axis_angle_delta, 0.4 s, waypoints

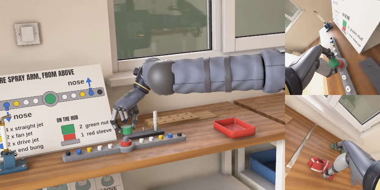R 559 -155 1051, 0 0 -100, 100 0 0, 96, tips 15 -12 123, 21 106 124, 4 106 125, -13 107 122, -28 104 102. L 479 611 880, 0 0 -100, 22 -98 0, 32, tips 14 -22 124, 24 -69 126, 6 -71 125, -10 -43 56, -22 -42 51. Base. Camera -806 761 1314, 96 -16 -24, -18 -98 -6

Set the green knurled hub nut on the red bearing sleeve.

right position: 0.0 0.0 0.0
left position: -0.1 0.4 -0.2; rotation: -0.01 0.02 1.00 0.5; gripper: 1.8; thumb: 0.2 -1.7 -0.4; index: -0.1 1.0 -0.2; middle: 0.0 0.8 -0.2; ring: 0.0 0.0 0.0; little: 0.1 0.1 0.0
base: 0.0 0.0 0.0
